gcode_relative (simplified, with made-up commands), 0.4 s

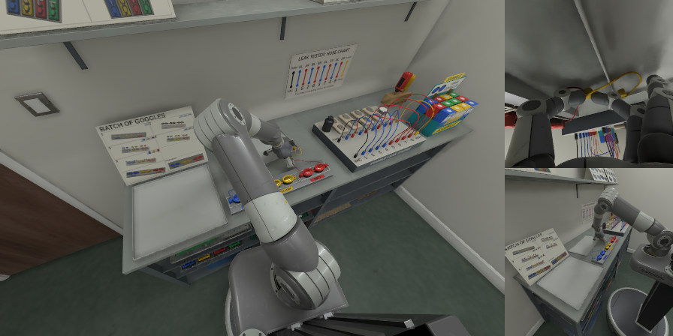R 615 -233 840, 8 -56 -83, 96 -17 21, 8, tips 0 -18 158, 30 106 171, 0 14 161, -30 107 171. Base. Camera 14 140 1592, 61 -15 -78, -24 -97 0

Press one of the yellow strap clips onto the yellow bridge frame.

G91 G1 X-2.5 Y0.5 Z5.0 A4.8 B-0.9 C7.9 S0.0
M100 (index) 0.0 4.4 -1.9
